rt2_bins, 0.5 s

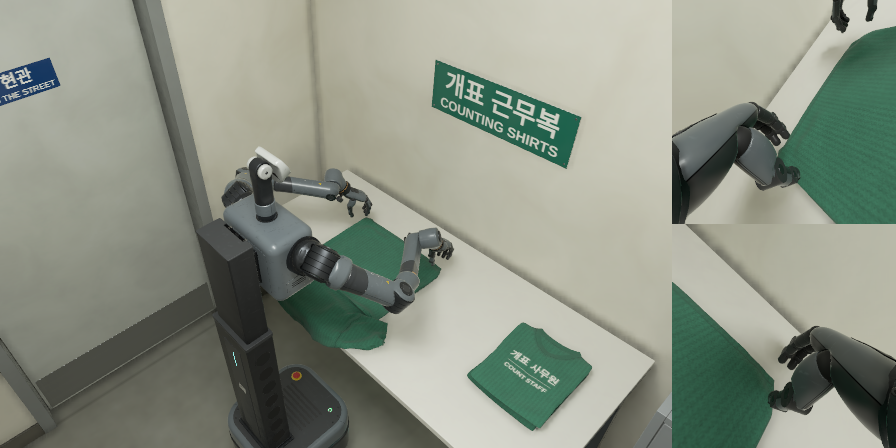R 687 -198 74, -1 1 -100, 99 15 -1, 45, tips 17 16 123, 26 77 124, 6 78 124, -15 78 121. L 625 195 112, 0 0 -100, -89 46 0, 45, tips 17 -16 124, 26 -78 125, 6 -78 124, -15 -78 121. Base. Camera -641 -1172 1668, 48 58 -65, 75 -66 -4

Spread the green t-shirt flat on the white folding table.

0 129 134 122 128 128 107 136 128 128 128 128 128 128 128 128 128 128 128 128 176 139 106 128 128 191 135 128 128 128 128 128 128 128 128 128 128 128 128 128 128 128
